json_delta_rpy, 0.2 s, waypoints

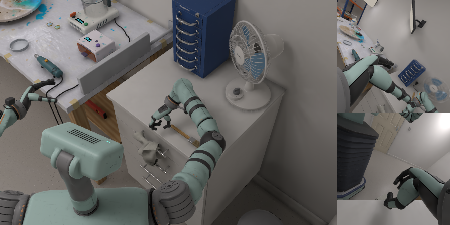R 512 -188 950, -24 4 -97, -22 97 9, 15, tips 14 20 91, 14 58 92, 5 37 62. L 437 157 1283, 27 -95 -14, -96 -28 6, 81, tips 13 10 103, 18 -89 104, 3 -89 105. Camera -410 -234 2151, 64 0 -76, -3 -100 -3

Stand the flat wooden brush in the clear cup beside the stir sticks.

{"right": {"position": {"x": 8.9, "y": -18.7, "z": -1.2}, "rotation": {"roll": 0.3, "pitch": -4.0, "yaw": 7.9}, "grip": 0.19, "thumb": {"thumb_x": -0.1, "thumb_y": -0.4, "thumb_z": 0.0}, "index": {"index_x": -0.1, "index_y": -0.3, "index_z": 0.0}, "middle": {"middle_x": 0.3, "middle_y": 0.0, "middle_z": 0.3}}, "left": {"position": {"x": 0.1, "y": 0.0, "z": -0.1}}}
